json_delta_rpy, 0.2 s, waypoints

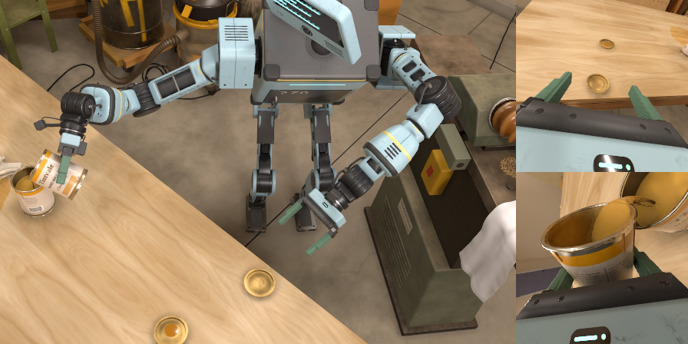R 476 -731 220, 81 -22 -54, -59 -28 -76, 90. L 666 -111 211, 49 -75 -44, -85 -53 -2, 104. Camera 1421 -355 1402, -63 10 -77, 8 99 7

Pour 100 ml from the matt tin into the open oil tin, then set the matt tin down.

{"right": {"position": {"x": 0.2, "y": 0.3, "z": -0.6}, "rotation": {"roll": -2.7, "pitch": 0.9, "yaw": 0.0}, "grip": 0.73}, "left": {"position": {"x": -0.2, "y": 0.3, "z": 0.2}}}
